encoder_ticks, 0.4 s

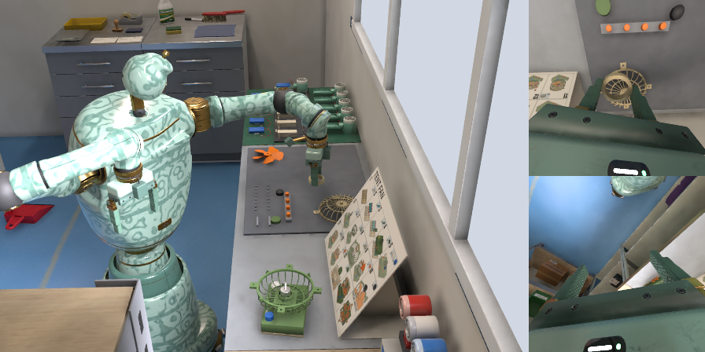R joints 147 61 -103 125 -101 123 -159, 378 -259 278, 0 0 -100, 0 100 0, 110. L joints 104 59 -80 98 135 -126 107, 524 343 159, 0 1 -100, -40 92 1, 49. Torso joints 230. Base. Camera 1433 -1000 1113, -55 66 -50, 78 63 -3
3721,2742,872,3465,899,3450,238,110,3226,2720,1138,3159,3587,618,3261,49,230,0,0,2048

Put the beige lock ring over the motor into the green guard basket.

3720,2742,871,3465,899,3450,237,110,3226,2719,1137,3159,3587,617,3262,39,230,40,-72,2047
